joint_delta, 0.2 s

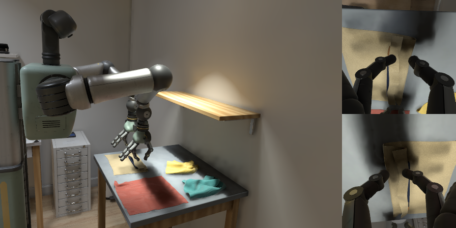R joints 104 6 -115 103 -64 10 5, 446 14 61, -2 0 -100, -100 -1 2, 21, tips 0 -26 145, 23 102 129, 0 13 147, -23 99 133. L joints 105 41 -118 119 -69 2 -14, 448 201 61, -1 0 -100, 100 1 -1, 20, tips 0 26 145, 23 -102 129, 0 -12 147, -23 -102 129. Torso joints 699. Base. Camera 72 -1086 560, 42 88 -22, 91 -42 7

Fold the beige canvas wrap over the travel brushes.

R500503499501500501498488t500513500i500500500m500499500r500503497 L500498499491496508493489t500488500i500500499m500501500r500500500 B500500500
